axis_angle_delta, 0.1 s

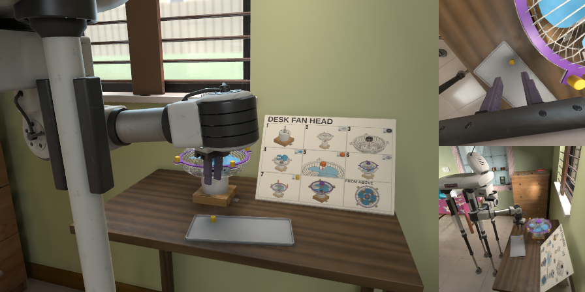R 561 -210 903, 4 7 -100, 95 -33 2, 34. Base. Camera -284 -505 1234, 92 30 -26, 30 -95 -2

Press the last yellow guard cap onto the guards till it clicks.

position: -0.1 -0.3 -5.2; rotation: 0.11 0.03 -0.99 11.1
base: 0.0 0.0 0.0
